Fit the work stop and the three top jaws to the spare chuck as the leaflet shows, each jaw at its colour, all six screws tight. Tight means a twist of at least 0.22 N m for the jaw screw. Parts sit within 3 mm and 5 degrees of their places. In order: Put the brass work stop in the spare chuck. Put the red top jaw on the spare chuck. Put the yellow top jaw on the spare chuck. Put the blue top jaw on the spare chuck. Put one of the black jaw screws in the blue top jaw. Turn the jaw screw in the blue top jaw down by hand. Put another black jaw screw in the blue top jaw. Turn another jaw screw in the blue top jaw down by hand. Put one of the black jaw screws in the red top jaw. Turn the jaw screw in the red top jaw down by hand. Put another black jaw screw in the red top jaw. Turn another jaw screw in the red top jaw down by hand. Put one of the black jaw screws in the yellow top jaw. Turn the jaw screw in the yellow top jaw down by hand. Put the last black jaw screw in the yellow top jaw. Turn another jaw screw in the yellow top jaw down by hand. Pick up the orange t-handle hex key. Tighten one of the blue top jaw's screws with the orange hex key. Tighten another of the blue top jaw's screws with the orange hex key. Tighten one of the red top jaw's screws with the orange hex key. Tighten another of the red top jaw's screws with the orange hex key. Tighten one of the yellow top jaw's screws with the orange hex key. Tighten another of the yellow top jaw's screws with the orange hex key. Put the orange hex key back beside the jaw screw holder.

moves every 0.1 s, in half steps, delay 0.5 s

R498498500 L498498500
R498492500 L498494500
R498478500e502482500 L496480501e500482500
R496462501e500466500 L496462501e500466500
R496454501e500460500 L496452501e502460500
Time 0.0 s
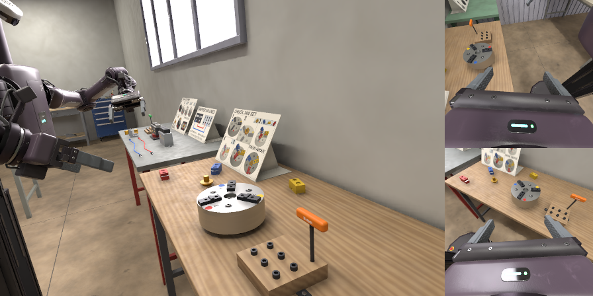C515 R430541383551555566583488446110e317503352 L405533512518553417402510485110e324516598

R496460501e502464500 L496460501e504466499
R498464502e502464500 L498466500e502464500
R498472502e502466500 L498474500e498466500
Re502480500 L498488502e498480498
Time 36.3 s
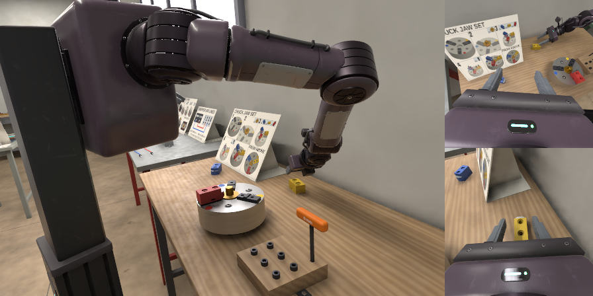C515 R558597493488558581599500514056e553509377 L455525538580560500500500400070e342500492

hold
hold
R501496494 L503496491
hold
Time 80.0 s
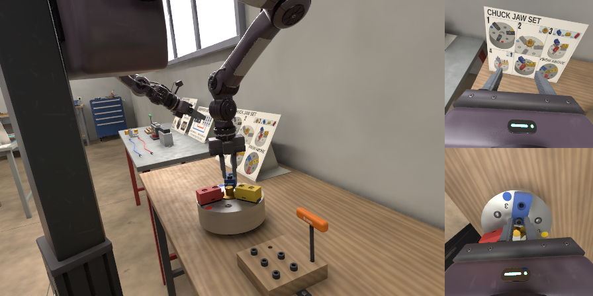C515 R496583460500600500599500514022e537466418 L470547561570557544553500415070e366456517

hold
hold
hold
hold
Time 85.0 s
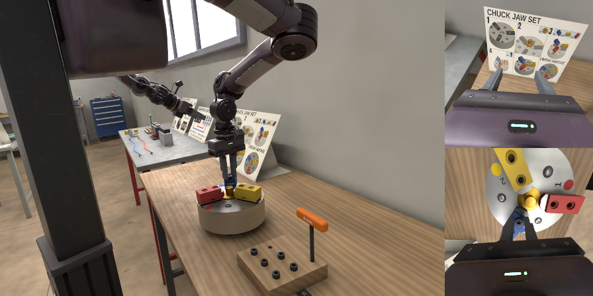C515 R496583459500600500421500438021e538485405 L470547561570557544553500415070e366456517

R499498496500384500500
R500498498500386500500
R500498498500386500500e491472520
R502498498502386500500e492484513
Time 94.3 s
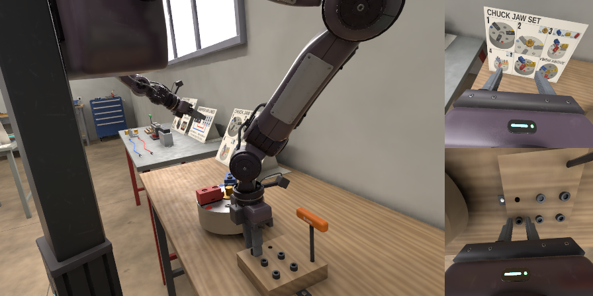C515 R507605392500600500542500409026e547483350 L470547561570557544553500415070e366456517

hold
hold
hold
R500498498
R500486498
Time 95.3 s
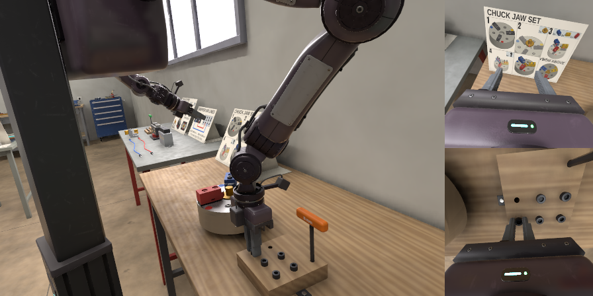C515 R507606392500600500541500409014e546483350 L470547561570557544553500415070e366456517

R500482498
hold
hold
hold
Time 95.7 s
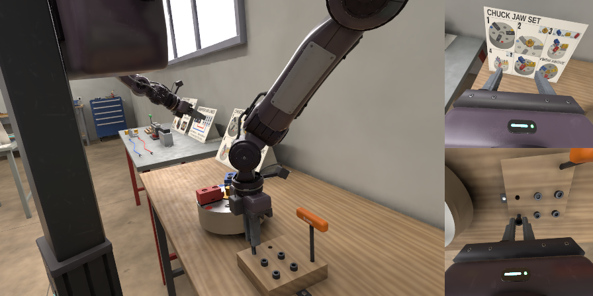C515 R507599392500600500541500409014e547479346 L470547561570557544553500415070e366456517

hold
hold
hold
hold
R498488500500488500500
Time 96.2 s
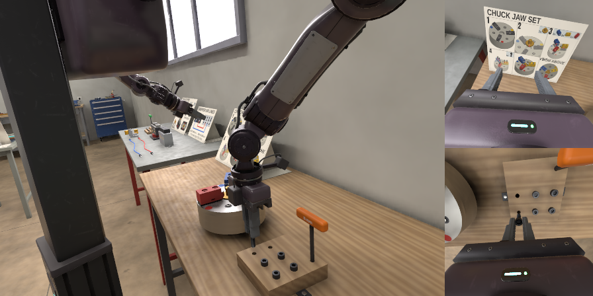C515 R507593392500600500541500409014e547477345 L470547561570557544553500415070e366456517

R499470504500472500500e510482509
R498450512500454500500
R496438523500438500500
R493434544500422500500
R490436564500412500500
R489448581498408498500e524490610
R487464591498406498500e517492625
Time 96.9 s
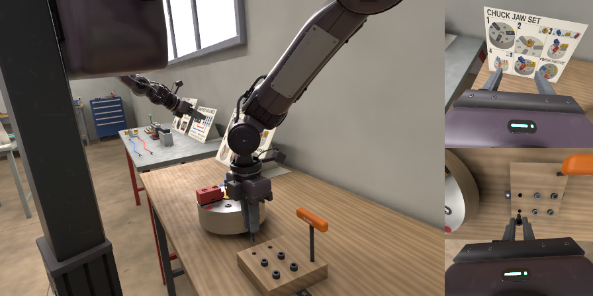C515 R507590392500600500551500414014e548475345 L470547561570557544553500415070e366456517

R486476598500406500500e504490621
R486484598500408500500e495488614
R485492596500408500500e486486610
R486496598500408500500
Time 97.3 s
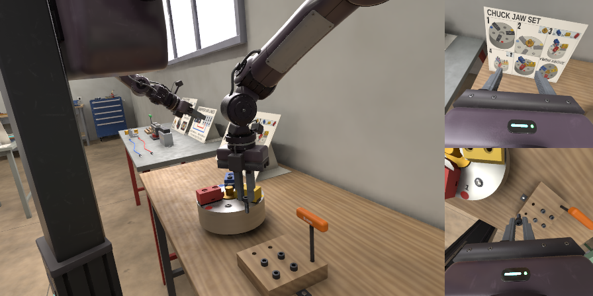C515 R505576402500600501589500454014e552470353 L470547561570557544553500415070e366456517

R486496600500408502500
R486496600502406502500
R488498597502406500500
R487500595500408500500
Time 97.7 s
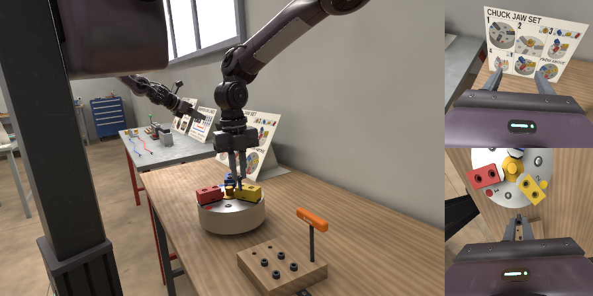C515 R503570426500600500595500533013e554468380 L470547561570557544553500415070e366456517

R488500587500418500500
R489502571502432500500
R495510543502454500500
R497518521502474500500
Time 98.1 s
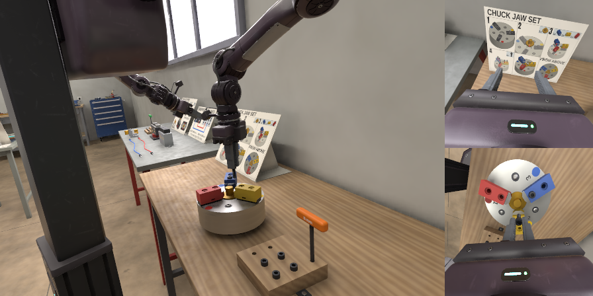C515 R500570448500600500550500586013e548465401 L470547561570557544553500415070e366456517

R501514504
hold
R502498498
R500498498500500500500
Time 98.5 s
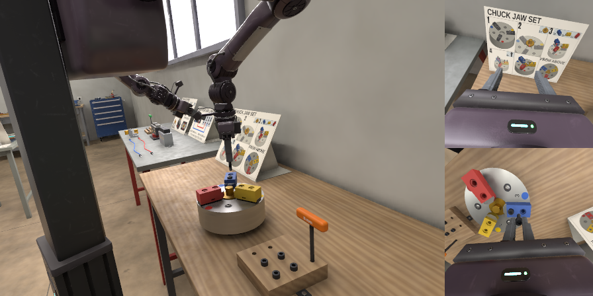C515 R497571466500600500496500600013e538461417 L470547561570557543553500415070e366456517

R498500498
R499510496
R499520496
R499528496500498502500
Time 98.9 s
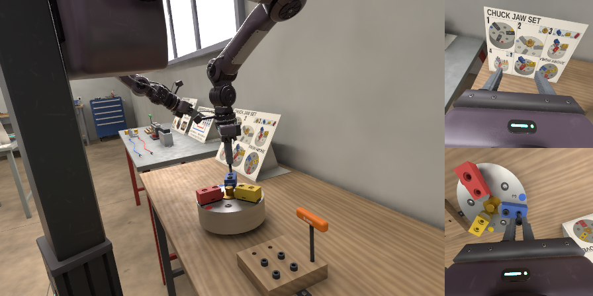C515 R498573468500600500488500599013e536462420 L470547561570557544553500415070e366456517

R499532496
R500530498500500500500
R499524496
R499512496
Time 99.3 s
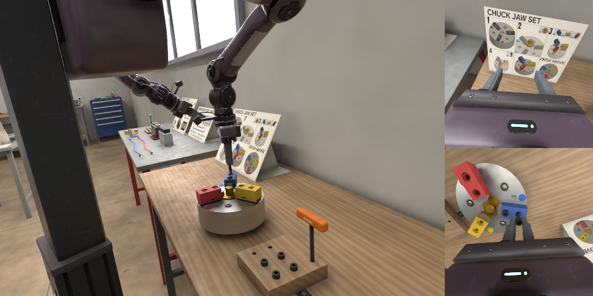C515 R497575468500600500488500599013e535463420 L470547561570557544553500415070e366456517

hold
R500502498
hold
R500502498500508500500
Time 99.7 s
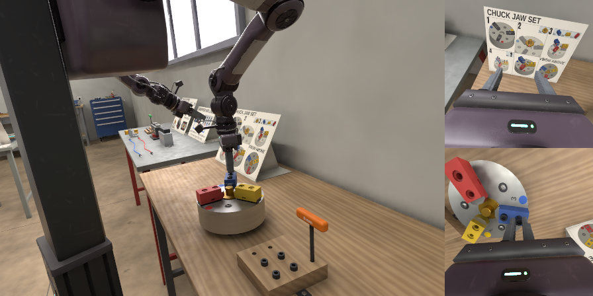C515 R497582468500600500487500599013e534467421 L470547561570557544553500415070e366456517

R500502498500550500500
R500502498500594500500
R499502496500614500500
R499502496500618500500
R499502496500618500500
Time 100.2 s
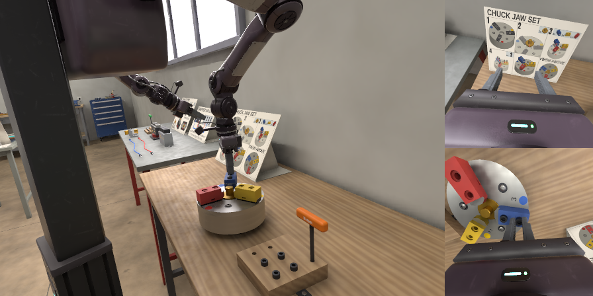C515 R497582468500600500487500599013e533468421 L470547561570557544553500415070e366456517

R499502496500618500500
R499502496500618500500
R497502496500618500500
R497502496500618500500
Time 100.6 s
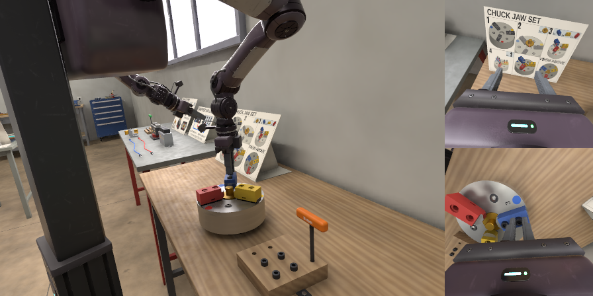C515 R497582468500600500544500590013e535474417 L470547561570557543553500415070e366456517

R497502496500618500500
R497502496500620500500
R497502496500618500500
R497502496500618500500
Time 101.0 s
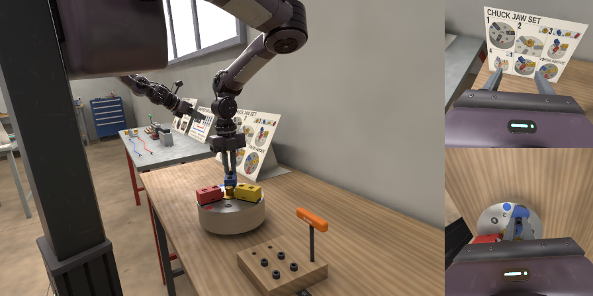C515 R497583468500600500597500523013e535482412 L470547561570557544553500415070e366456517

R497502496500618500500e491514497
R497502496500618500500e497500505
R497502496500618502500e496502503
R497502496500618502500e496502503
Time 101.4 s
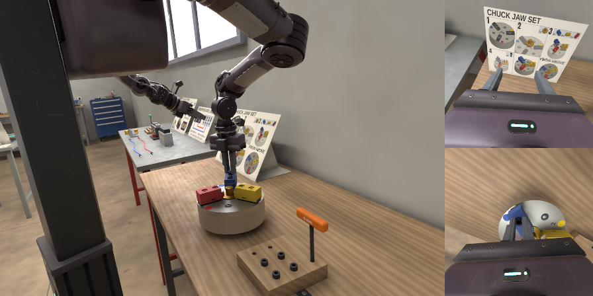C515 R497583468500600500579500439013e533490408 L470547561570557543553500415070e366456517

R497502496500618500500e497502505
R498502498500618500500e496504503
R498502498500618500500e496502503
R498502498500618500500e496502503
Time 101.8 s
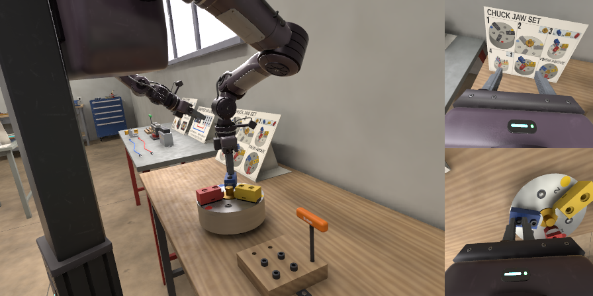C515 R497583468500600500503500400013e532493406 L470547561570557544553500415070e366456517

R498502498500618500500e496500503
R498502498500618500500e496502501
R498502498500618500500e496504499
R498502498502618500500
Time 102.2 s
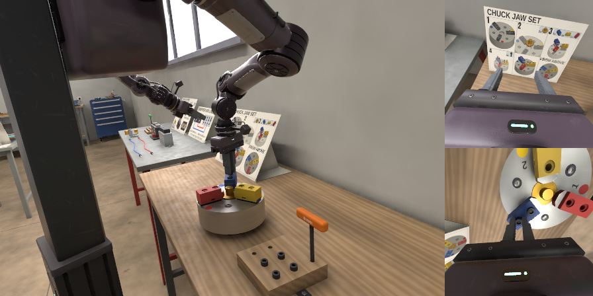C515 R497583468500600500425500434013e532494406 L470547561570557544553500415070e366456517

R498502498500610500515
R500502498500570500509
hold
hold
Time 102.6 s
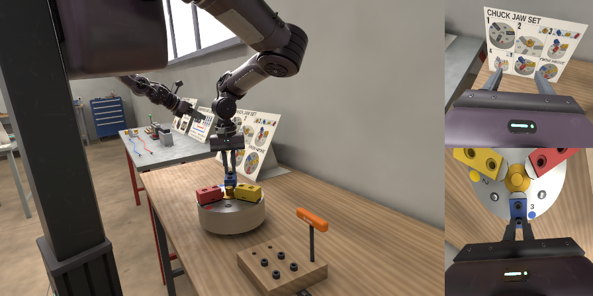C515 R497583468500600500400500506013e531494406 L470547561570557544553500415070e366456517

hold
hold
R499498496
hold
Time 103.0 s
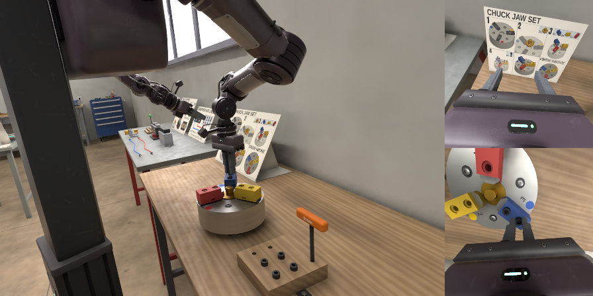C515 R497583468500600499438501578013e529498404 L470547561570557543553500415070e366456517

R499498496500494500500
R500498498500452500500e508484513
R500498498502408502500
R500498498502390502500
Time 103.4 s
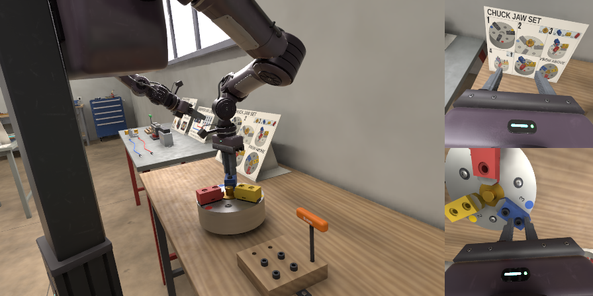C515 R497583468500600499439500579022e529498404 L470547561570557543553500415070e366456517

R500498498500386500500
R500498498500384500500e507464527
R500498498500384500500
R499498496500386500500
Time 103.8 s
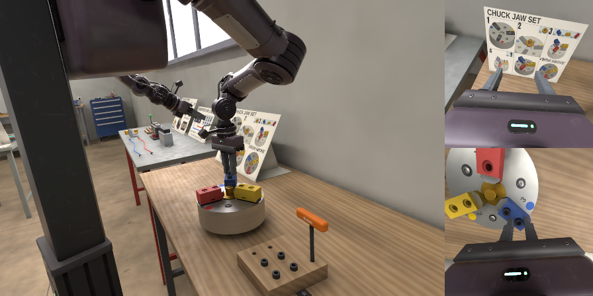C515 R497583468500600499428500569022e530497404 L470547561570557544553500415070e366456517

R499498496500386500500
R500498498502384500500e504464524
R499498496502384500500
R499498496500386500500
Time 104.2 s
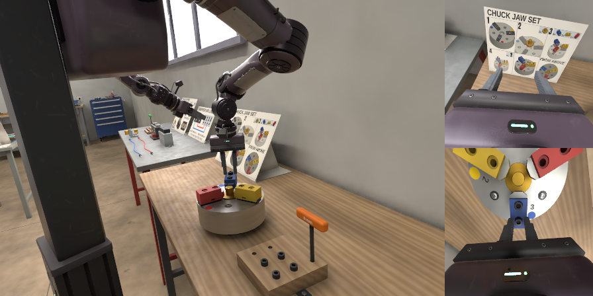C515 R497583468500600500400500502022e533490408 L470547561570557544553500415070e366456517

R499498496500386500500
R500498498500386500500e494460527
R500498498500386500500
R500498498500386500500
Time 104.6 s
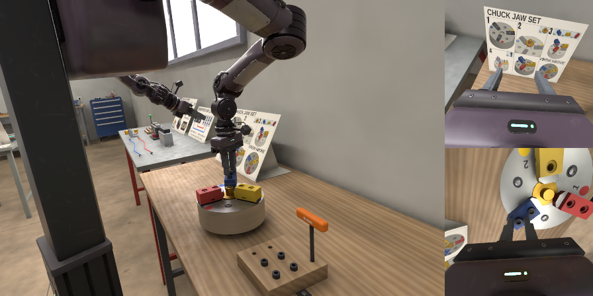C515 R497583468500600500443500418022e534483412 L470547561570557543553500415070e366456517

R499498496500386502500
R501498496500386502500
R501498496500384500500e492478513
R500498498502384500500e497494505
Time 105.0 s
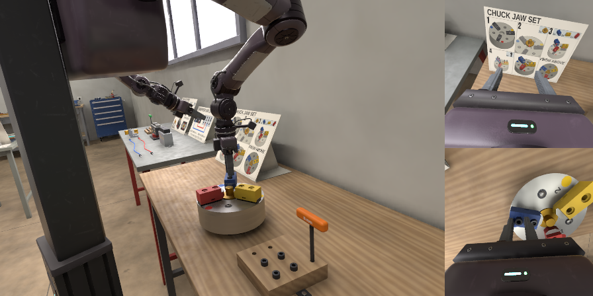C515 R497583468500600500526500404022e534475417 L470547561570557544553500415070e366456517

R499498496500386500500e498502500
R501498496500386500500e498506500
R502500498500386500500e498506500
R502500498500386500500e498506500
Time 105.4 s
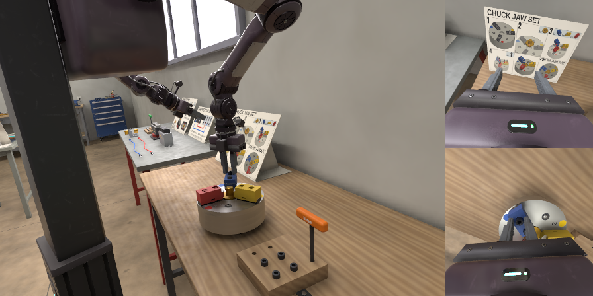C515 R497583468500600499591500458022e533467422 L470547561570557544553500415070e366456517

R500498498500392502486
R500498498500432502500e495490507
hold
hold
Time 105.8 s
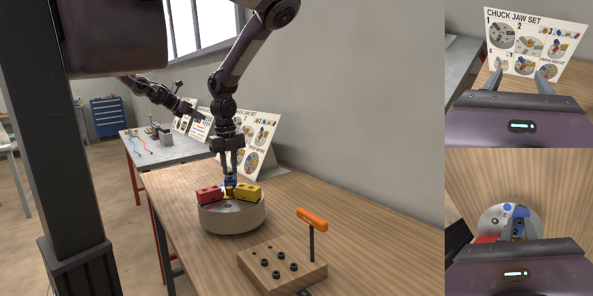C515 R497583468500600500590500543022e532466422 L470547561570557544553500415070e366456517

hold
hold
hold
hold
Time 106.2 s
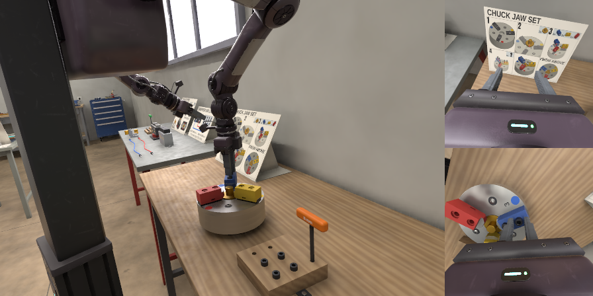C515 R497583468500600500540501592022e532465423 L470547561570557544553500415070e366456517

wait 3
R502496498
hold
hold
R500496498502548498500
R500496498500596498500
R499496496500612500500
R499498496502614500500
R499498496500614500500
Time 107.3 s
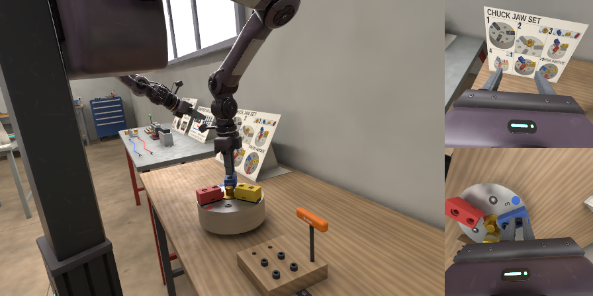C515 R497583468499600499539501592015e532465423 L470547561570557543553500415070e366456517

R499498496500614500500
R499498496500616500500
R499498496500616500500
R499498496500614500500
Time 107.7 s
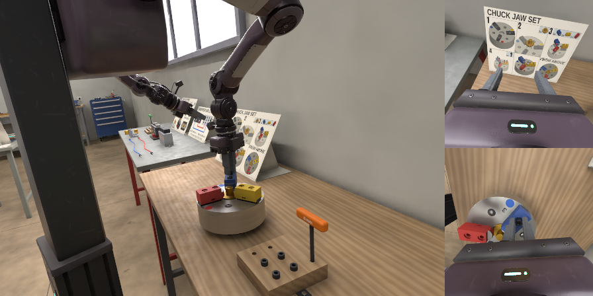C515 R497583468500600499583500556015e534471419 L470547561570557543553500415070e366456517

R497498496500614500500
R497498496500614500500
R497498496500614500500e492526489
R497498496500614500500
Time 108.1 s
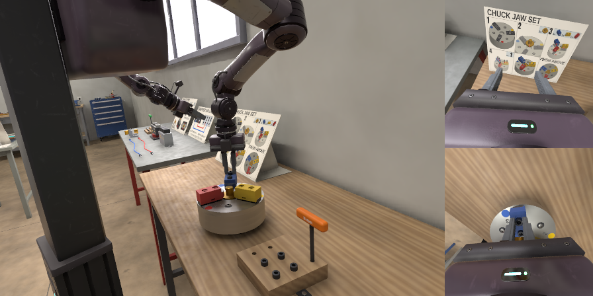C515 R497583468500600500596500473015e535480414 L470547561570557543553500415070e366456517

R497498496500614500500
R497498496500614500500e489520492
R498498498500616500500e494508499
R498498498500616500500e499498504
